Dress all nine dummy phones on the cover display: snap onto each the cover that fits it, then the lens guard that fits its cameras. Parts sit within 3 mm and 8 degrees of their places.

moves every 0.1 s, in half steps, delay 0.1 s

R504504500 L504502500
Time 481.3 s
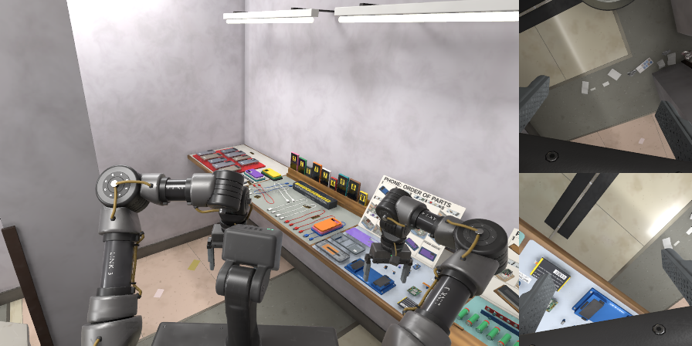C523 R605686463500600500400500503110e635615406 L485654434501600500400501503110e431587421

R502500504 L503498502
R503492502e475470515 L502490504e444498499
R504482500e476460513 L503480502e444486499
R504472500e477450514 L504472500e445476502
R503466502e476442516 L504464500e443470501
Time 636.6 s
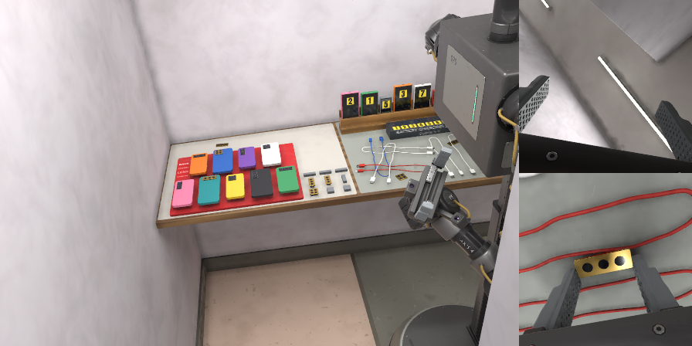C535 R694781661500600501499499600054e645678677 L567647441497417444547450573110e617733446

R504468500
R494454498
R470442497500508500500
R440438495500518500500
R408456492500522500500
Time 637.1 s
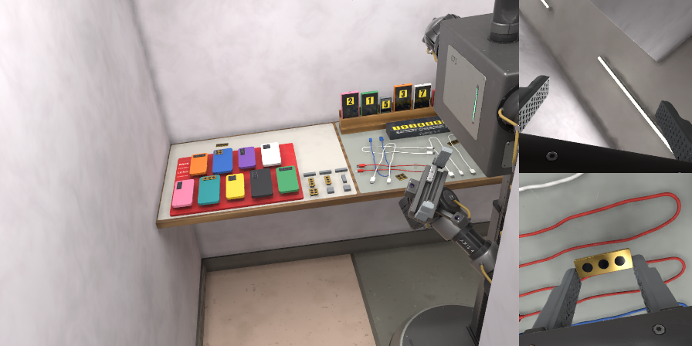C535 R691770660501600501503499600054e643672680 L567647442497417444547450573110e617733446

R388478490498524502500
R380494488498526502500
R378498488498526500500
R378500488500526500500
R378500488500526500500
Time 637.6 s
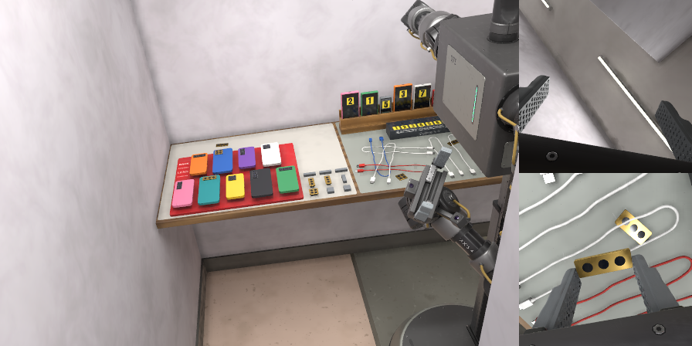C535 R661766657501600501526499597054e625657687 L567647442497417444547450572110e617733446

R376500488498526500500
R380498488498526500500
R382498488500526500500
R386500490500524500500
R388500490498524500500
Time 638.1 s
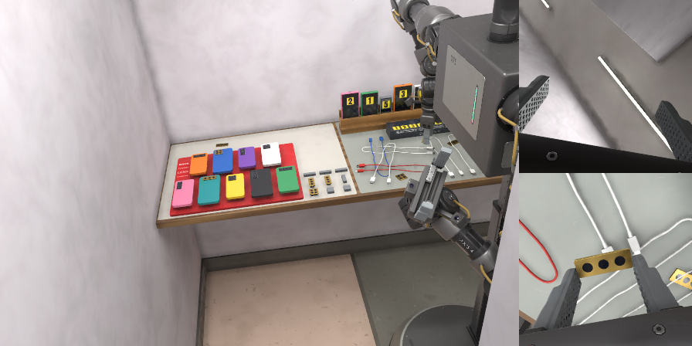C535 R628766654500600501549499587054e615644689 L567647442497417444547450572110e617733446

R388500490498524500500
R388500490500524498500
R388500490500524498500
R386500490500526498500
R384500490502526500500
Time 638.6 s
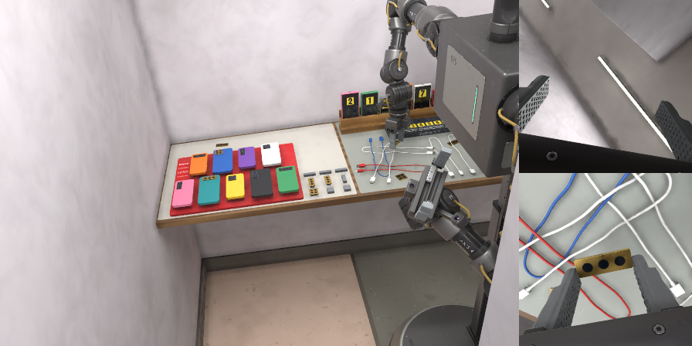C535 R598766651500600500567500574054e611644689 L567647441497417444547450572110e617733446

R382498488502526500500
R380498488500526500500
R380500488500526498500e446566479
R380502488502526498500
R378500490502526500500
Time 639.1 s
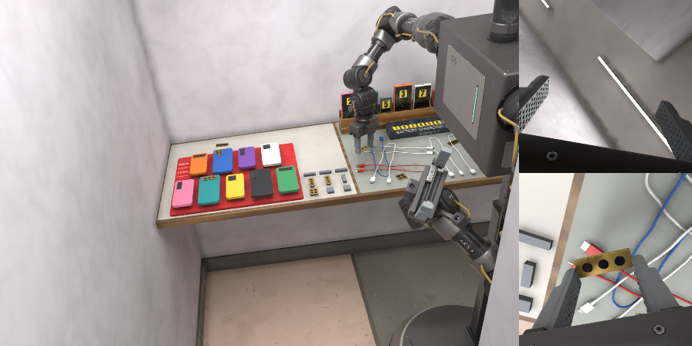C535 R565765648500600500583500556054e602659686 L567647442497417444547450572110e617733446

R382500490500526500500
R380500488500526500500
R378500486502526500500e415540452
R380500488502526500500e407520450
R378500488502526500500e403506444
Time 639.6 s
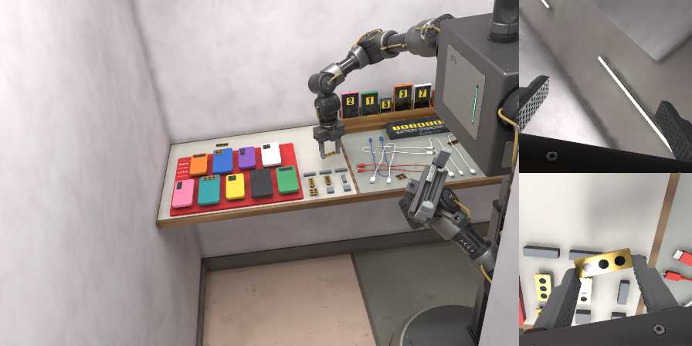C535 R533765644501600499594499534054e583674675 L567647442497417444547450572110e617733446

R378502488502526502500e401498438
R378502490502526502500e405498430
R388504492502524502500e413502424
R402506492502520502500
R426510495502516502500
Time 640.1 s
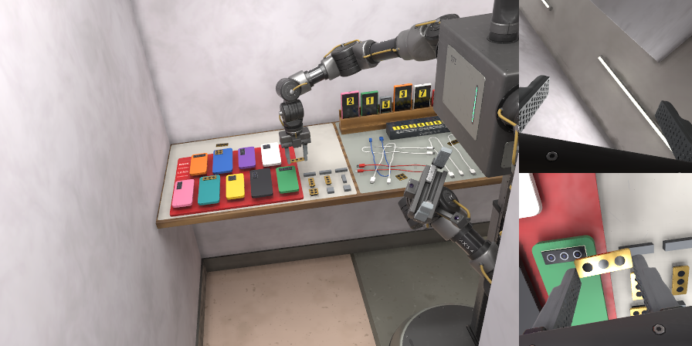C535 R501766641501600499599499511054e557674657 L567647441497417444547450572110e617733446

R450512499502510502500
R476508500502506502500
hold
R502502502500500500500
hold
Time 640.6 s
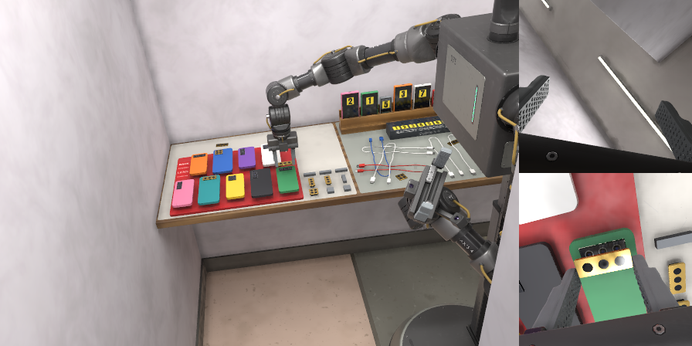C535 R492768641500600500600500504054e547674645 L567647441497417444547450572110e617733446

hold
hold
hold
R498512502
R498524504
